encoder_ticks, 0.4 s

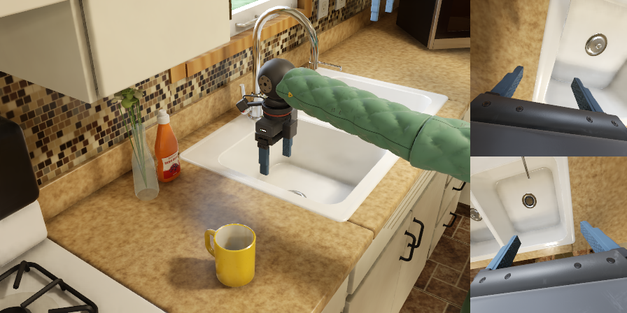R joints 101 26 -90 101 -80 93 -105, 739 33 1154, 0 0 -100, 0 -100 0, 110. L joints 43 77 -40 91 81 -93 9, 697 726 968, 0 0 -100, 0 -100 0, 88. Torso joints 691. Camera 184 1566 1582, 51 -68 -52, -81 -59 -2
3195,2342,1028,3193,1139,3105,854,110,2540,2927,1592,3083,2966,985,2149,88,691

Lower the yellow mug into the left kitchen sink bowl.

3194,2342,1028,3192,1139,3105,854,110,2529,2978,1609,3008,2992,991,2039,98,691
